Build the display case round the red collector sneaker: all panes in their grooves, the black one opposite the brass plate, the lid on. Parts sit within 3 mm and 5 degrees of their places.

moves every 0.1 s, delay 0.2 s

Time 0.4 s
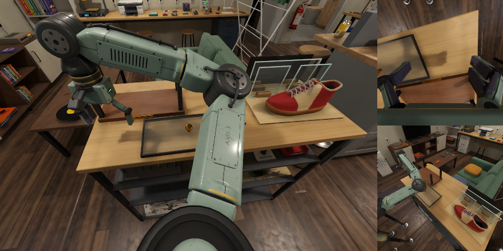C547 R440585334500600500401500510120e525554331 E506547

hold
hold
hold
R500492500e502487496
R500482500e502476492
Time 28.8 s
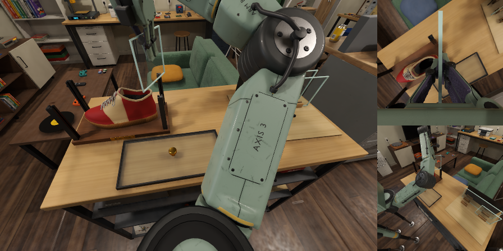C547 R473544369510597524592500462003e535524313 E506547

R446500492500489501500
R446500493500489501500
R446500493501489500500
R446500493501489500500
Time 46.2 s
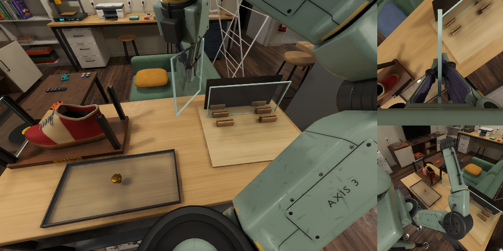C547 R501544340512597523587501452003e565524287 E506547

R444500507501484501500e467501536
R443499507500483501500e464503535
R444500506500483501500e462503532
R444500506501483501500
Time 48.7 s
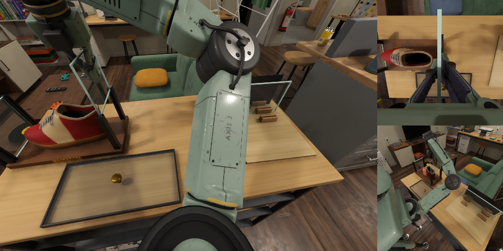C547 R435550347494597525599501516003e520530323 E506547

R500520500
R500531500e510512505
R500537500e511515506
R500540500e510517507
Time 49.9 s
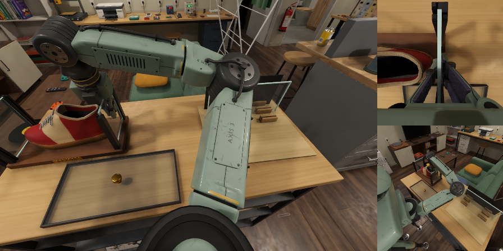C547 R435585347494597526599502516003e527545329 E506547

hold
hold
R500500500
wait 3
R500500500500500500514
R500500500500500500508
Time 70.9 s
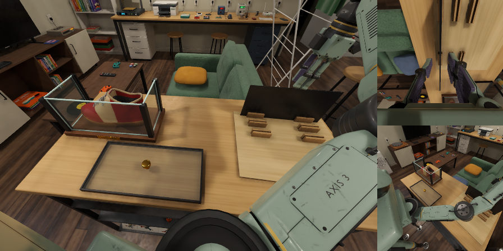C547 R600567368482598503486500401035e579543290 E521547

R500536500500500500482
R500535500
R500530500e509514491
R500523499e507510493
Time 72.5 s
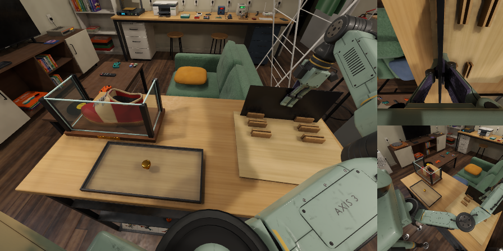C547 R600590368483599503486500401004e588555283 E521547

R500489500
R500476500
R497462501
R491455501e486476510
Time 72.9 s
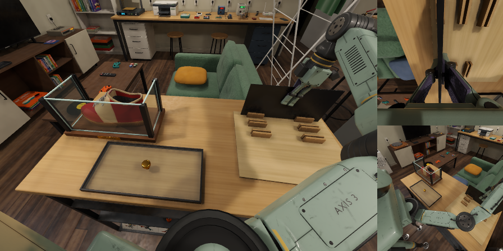C547 R600589368483598503486500401003e587554283 E521547

R478456502e487475507
R466464502e490480503
R457473503e493486501
R453480504e494490502
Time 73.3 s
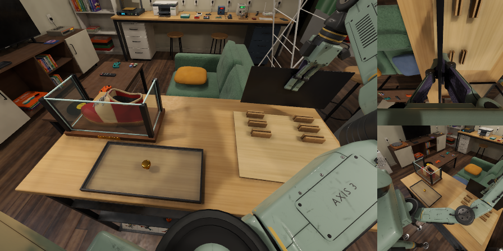C547 R593570369483599503486500401003e582546287 E521547

R451482504500499501500e494490503
R450483504e492490505
R451483504e490490507
R450483505500499500500e488490509
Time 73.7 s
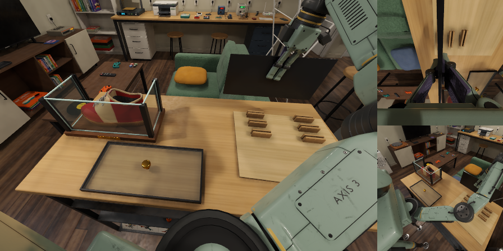C547 R576562370483599503486500401003e580540287 E521547

R451483504e487489511
R450483504e485489512
R452483504e484489513
R451482504500499501500e481488514
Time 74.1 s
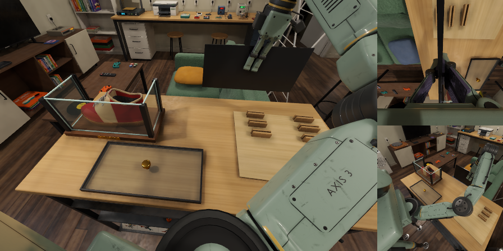C547 R555555372484599503487500401003e575536291 E521547

R452483504e480488514
R456485504e480489513
R465488503
R477491501
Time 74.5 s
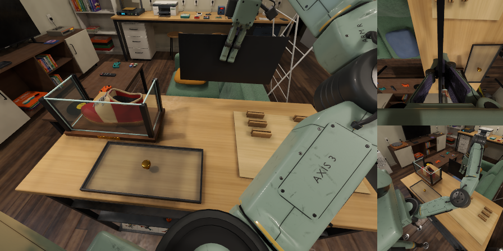C547 R534548374483599502488500401003e567531296 E521547

R489495500
hold
hold
hold
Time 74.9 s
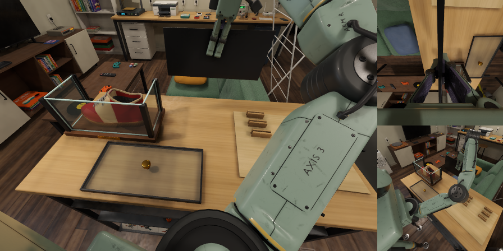C547 R523544375483599502488500401003e562528300 E521547

R488499501
R474499502
R459500504e482495511
R450500504500499500500
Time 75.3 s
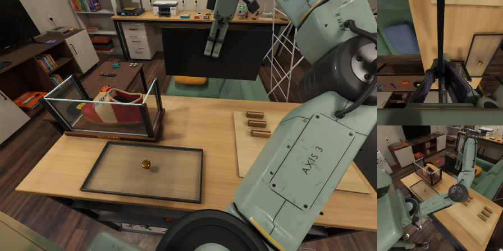C547 R519544375482598502488500401003e561528301 E521547

R445498504e474502522
R444499505
R444500505
R445499504
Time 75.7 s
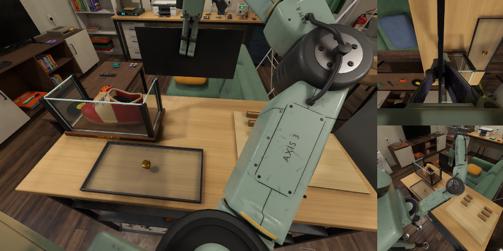C547 R498544377483599502489500401003e552528308 E521547

R444498504e462496515
R445499504501499500500e460496513
R444499504e457497512
R443500505e454499511
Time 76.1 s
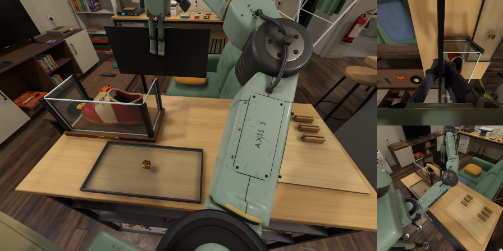C547 R477544379483599502489500401003e537527316 E521547

R444500505e451500509
R444499505e447502507
R445499504e443503503
R447500504e440504499
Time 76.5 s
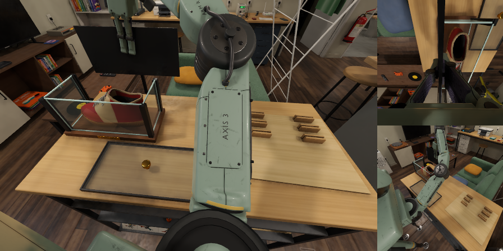C547 R450544381483599502490500401003e517527321 E521547

R460502503e453504497
R474503502e469503497
R489503502e487502499
R497502501e498501500
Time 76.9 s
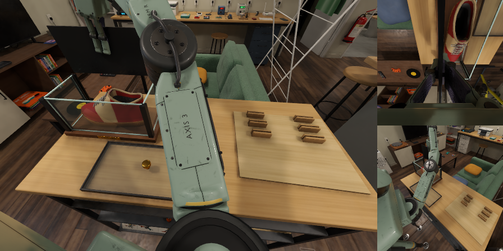C547 R431545383483599502490500401003e493529321 E521547

R500501501500499500500e501500500
Re500501500
hold
hold
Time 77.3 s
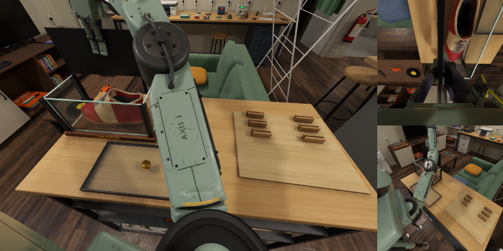C547 R429546383483599502490501401003e490529321 E521547

hold
hold
R500501499
R501504499
R501506500
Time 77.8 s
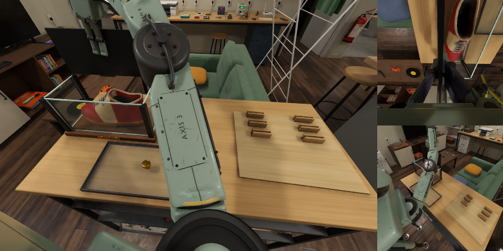C547 R429546383483599502490500400003e490530321 E521547

R501505500
R500505499
R500505500500501501500
R500504501
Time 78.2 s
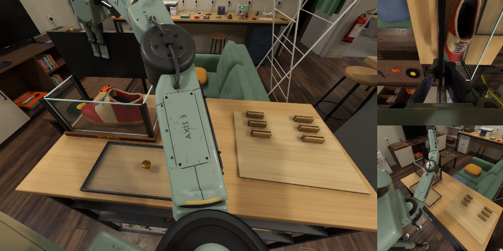C547 R429549383484599502490501400003e492531322 E521547

hold
R500501500
hold
hold
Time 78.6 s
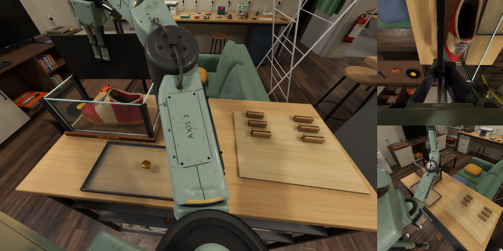C547 R429550383483599502490500401003e494531323 E521547

R500494500
R500490500
R500488499
R500489500
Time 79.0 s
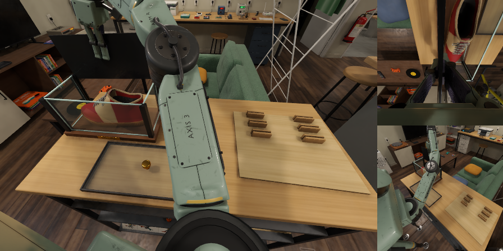C547 R429550383483598502490500401003e494531323 E521547

R500493500
hold
R500499500
hold
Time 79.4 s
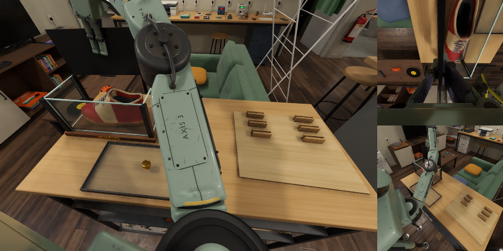C547 R429546383483598502490500401003e490530321 E521547

hold
R500499500500500502500
R500500500500500503500
R500500500500499504500
R500500499500499503500
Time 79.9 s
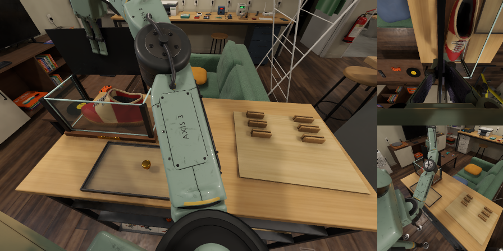C547 R429545383482598502490500401003e491530321 E521547

R500500500500500502500
hold
hold
hold
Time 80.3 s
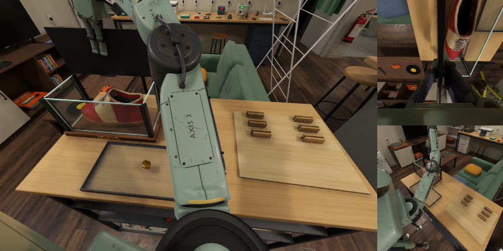C547 R429546383478597502490500400003e495530323 E521547

R501500500
R501503500
R501505499
R500505499e505499500
R500505499
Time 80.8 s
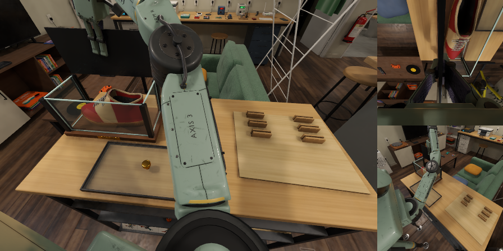C547 R429546383477597502490500400003e496531323 E521547

R500504500
R500505500
hold
hold
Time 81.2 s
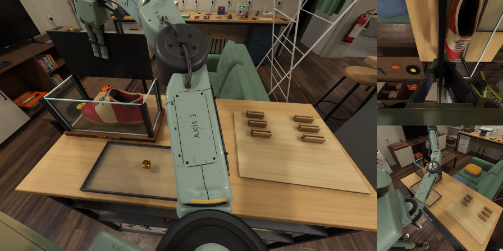C547 R429549383477597502490500400003e498531323 E521547

hold
hold
R500509500
R500520500
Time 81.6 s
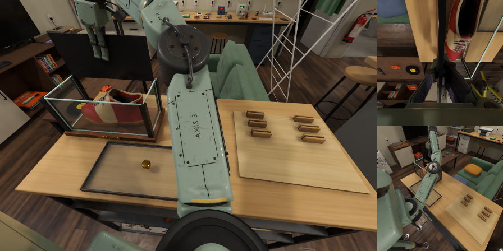C547 R429550383477597502490500400003e499531324 E521547

R501531500
R501536500e520513509
R501539500e519513508
R500539500e516515508
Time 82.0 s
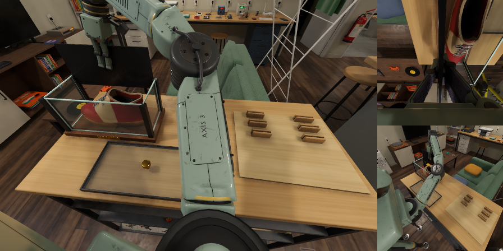C547 R429560383477597502490500400003e504535326 E521547

R500539500e515516507
R500536500e512515506
R501528500e508513505
R501521500e507509503
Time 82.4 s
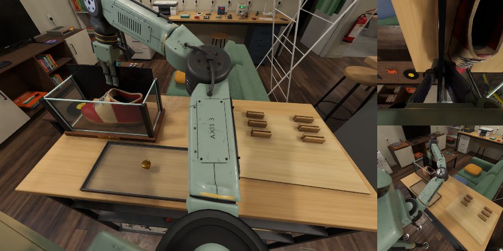C547 R429577383477597502490500401003e512541329 E521547

R501513500
R500508499
R500504499
R500501500
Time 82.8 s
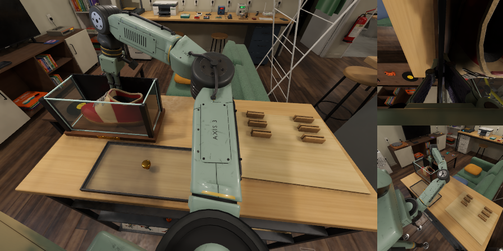C547 R429586383477597502490500401003e515546331 E521547

hold
hold
R500500500500500500514
R500500500500500500508
hold
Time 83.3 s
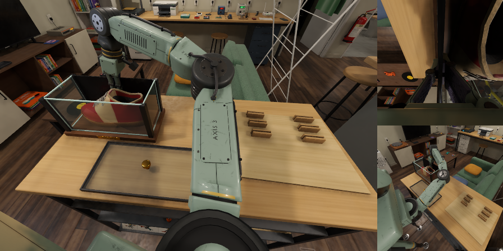C547 R429587383477597502490500400003e515546331 E521547

hold
hold
hold
R500489500
R500475500500500500505
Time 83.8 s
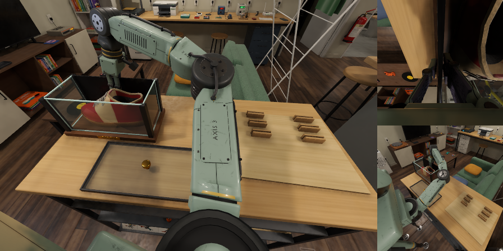C547 R429587383477597502490500400014e515546331 E521547

R499460499
R500453498500500500509e484478492
R503452493500500499500e488475489
R508459485500500498504
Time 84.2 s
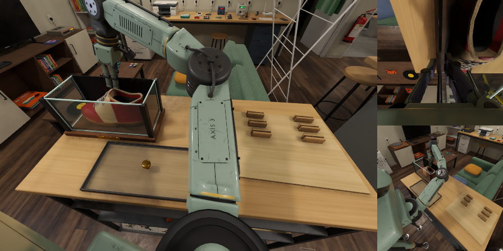C547 R429577383477597502490500400019e512543330 E521547

R516477471500500497500e519492495
R523492460500500496505
R527499454499500496500
R526500451498500496505e536504496
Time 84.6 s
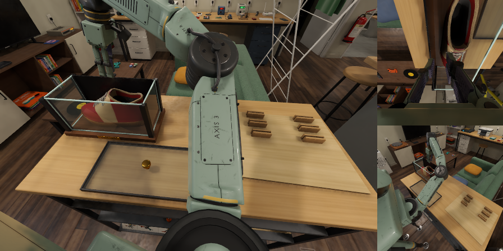C547 R434560374480598502490501400028e513535326 E521547

R526501451499500495500e532506496
R526501452499500495504e530501492
R526500452498500495500e529495488
R526500453498500496505e527494487
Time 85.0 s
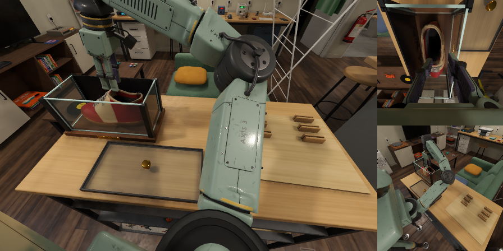C547 R443560356486599503490501401035e529535324 E521547

R526501452498500495500e526494486
R526502452498500495505e523495486
R525505452498500495500e523497486
R525511454498500496503e523500487
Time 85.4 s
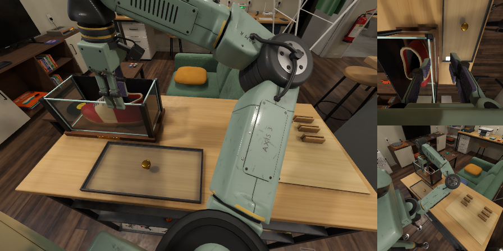C547 R454560335492600502490501401043e541533318 E521547

R522522460498500496500
R517531469498500497500
R511538478499500498500
R507541486499500499500
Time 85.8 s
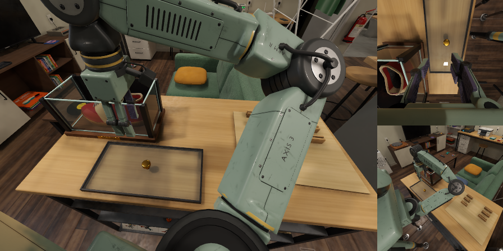C547 R465567315498600501490501401049e551533312 E521547

R504535493499500499500e507512502
R501524498e503507501
R500513500e501504501
R500504500
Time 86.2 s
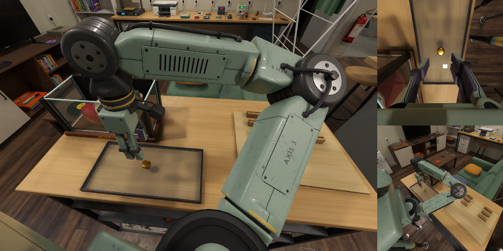C547 R468581310500600501489501401049e556539312 E521547

hold
hold
hold
R500509500
R500519500500500500496
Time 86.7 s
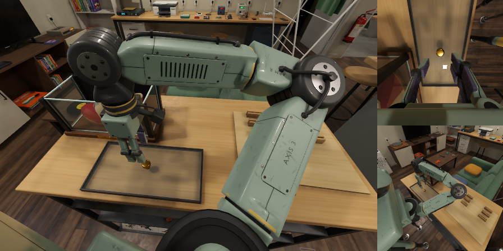C547 R468585309500600500489500401049e557540313 E521547

R499529501
R499534500500500500491e502511504
R500533500
R501529500
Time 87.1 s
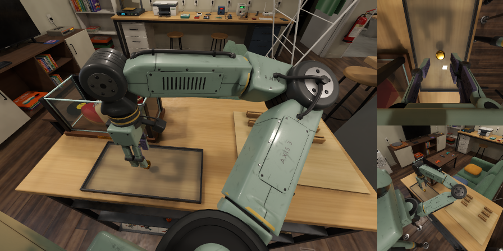C547 R468594310500600500490500401043e557543314 E521547

R500521500
R500514500
R500507500
hold
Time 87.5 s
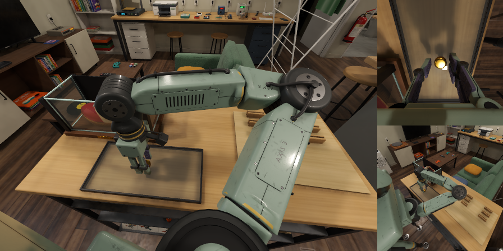C547 R468605310500600500489500401040e558547316 E521547

hold
R500500500500500500460
hold
hold
hold
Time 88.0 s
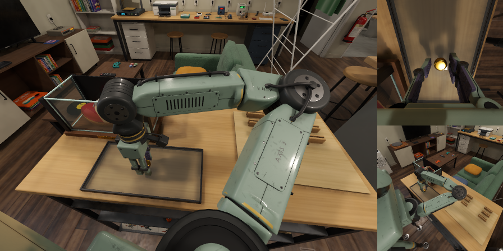C547 R468606310500600500489500401039e558548316 E521547

hold
hold
hold
hold
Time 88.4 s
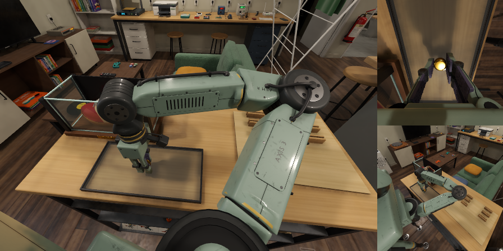C547 R468606310500600500489500401026e558548316 E521547

hold
hold
R500490500
R500479500
R499466500e499484494
